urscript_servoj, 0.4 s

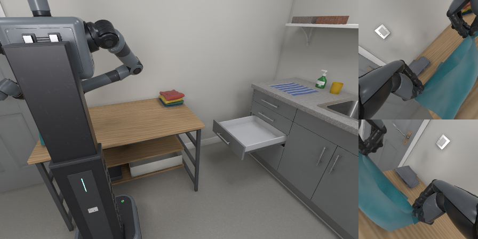R joints 40 36 -96 120 -6 -79 94, 370 40 1024, 6 1 -100, 96 27 6, 0, tips 16 33 123, 23 47 124, 6 49 125, -13 48 121. L joints 52 95 -119 128 -38 -33 124, 359 263 1024, 5 -3 -100, -97 23 -5, 0, tips 13 -42 122, 23 -43 122, 6 -54 126, -13 -48 121. Torso joints 905. Base. Camera -920 -238 1515, 83 -28 -48, -33 -94 -1
servoj([0.7027, 0.6318, -1.6670, 2.0939, -0.1080, -1.3732, 1.6359]) # right
rq_move(255) # right
set_thumb([0.016, 0.033, 0.123]) # right
set_index([0.023, 0.047, 0.124]) # right
set_middle([0.006, 0.049, 0.125]) # right
set_ring([-0.013, 0.048, 0.121]) # right
servoj([0.9016, 1.6567, -2.0726, 2.2287, -0.6688, -0.5703, 2.1565]) # left
rq_move(255) # left
set_thumb([0.013, -0.042, 0.122]) # left
set_index([0.023, -0.043, 0.122]) # left
set_middle([0.006, -0.054, 0.126]) # left
set_ring([-0.013, -0.048, 0.121]) # left
set_torso([0.905])
set_base([0.000, 0.000, 0.0000])

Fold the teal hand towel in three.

servoj([0.7995, 0.7935, -1.5258, 2.2470, 0.0913, -1.3610, 1.5317]) # right
set_thumb([0.022, 0.072, 0.103]) # right
set_index([0.021, 0.024, 0.111]) # right
set_middle([0.006, 0.036, 0.117]) # right
set_ring([-0.012, 0.048, 0.121]) # right
servoj([1.1278, 1.6967, -2.0840, 2.3832, -0.2543, -0.5973, 1.8451]) # left
set_thumb([0.023, -0.080, 0.100]) # left
set_index([0.022, -0.024, 0.111]) # left
set_middle([0.006, -0.038, 0.118]) # left
set_torso([0.904])
set_base([0.000, 0.000, -0.0004])
